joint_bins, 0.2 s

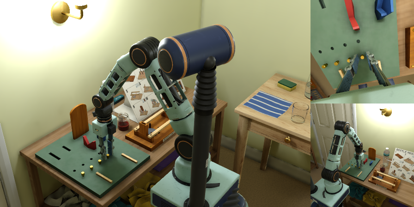R joints -3 29 0 116 0 34 3, 461 24 831, 0 0 -100, 0 -100 0, 29. Torso joints 309. Base. Camera -569 975 1964, 53 -66 -53, -78 -62 0

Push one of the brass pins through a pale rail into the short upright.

128 128 128 128 128 128 128 0 128 128 128 128
